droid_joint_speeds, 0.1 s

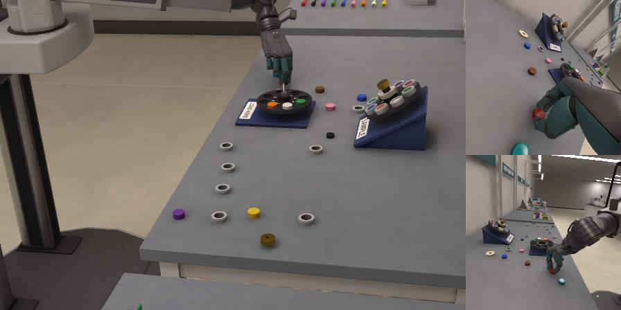R joints -28 77 167 -38 -79 97, 673 203 22, 0 -1 -100, 48 -88 0, 18, tips 15 31 122, 24 63 123, 6 64 123, -8 31 78, -18 32 70. Torso joints 708. Base. Camera 1008 -1847 831, -21 87 -45, 98 20 -7

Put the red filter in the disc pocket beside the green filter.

[0.10, 0.25, -0.052, 0.01, -0.06, -0.34, 0.97, 0.000, 0.000, 0.000, 0.000, 0.000, 0.000, 0.001, -0.012, -0.007, 0.000, 0.000, 0.000, 0.002, -0.002, -0.011, -0.001, 0.000, 0.000, 0.00]
